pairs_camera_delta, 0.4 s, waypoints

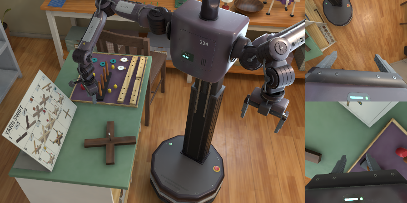R -334 -19 1654, 0 69 72, -55 -60 57, 58. L 370 68 1039, -1 69 72, 83 41 -38, 110. Base. Camera 2084, 1 -69 -72

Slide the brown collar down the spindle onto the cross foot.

R: position x=-58 y=-97 z=+95 rotation rx=+0.1 ry=-9.2 rz=-9.1 | L: position x=+0 y=+0 z=+0 | base forward=+0 left=+0 turn_left=+0.0
